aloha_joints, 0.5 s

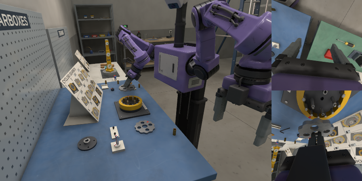R joints 126 16 70 120 60 113 107, 396 -67 148, 36 -40 -85, 74 67 0, 8. L joints 154 10 -59 82 45 -91 -35, 371 612 269, 0 0 -100, 0 100 0, 94. Torso joints 720. Base. Camera 725 785 514, -38 -83 -41, -90 43 -3
[2.683, 0.173, -1.031, 1.436, 0.783, -1.584, -0.619, 1.00, 2.197, 0.274, 1.218, 2.096, 1.054, 1.973, 1.865, 0.09, 0.720, 0.000, 0.000, 0.000]

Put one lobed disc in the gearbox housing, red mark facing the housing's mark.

[2.685, 0.173, -1.032, 1.437, 0.784, -1.586, -0.619, 1.00, 2.077, 0.070, 1.214, 1.912, 1.044, 1.998, 2.008, 0.21, 0.720, 0.000, 0.000, 0.000]
